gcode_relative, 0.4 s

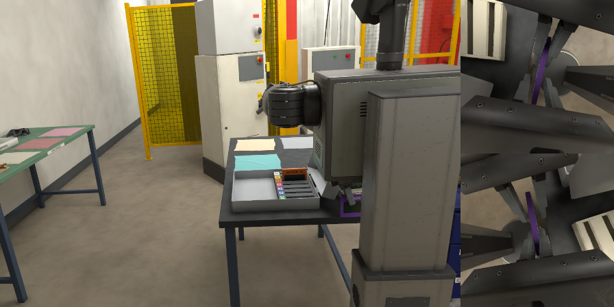R 282 -34 82, -1 57 -82, 100 1 0, 9. L 281 13 84, 0 -34 -94, -100 -1 0, 28. Base. Camera -895 367 662, 95 6 -31, 4 -100 -6

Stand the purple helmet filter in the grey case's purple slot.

T1 G91 G1 X0.0 Y0.0 Z0.0 A0.0 B0.0 C0.0 S5.8
T2 G91 G1 X0.0 Y0.0 Z0.0 A0.0 B0.0 C0.0 S18.5
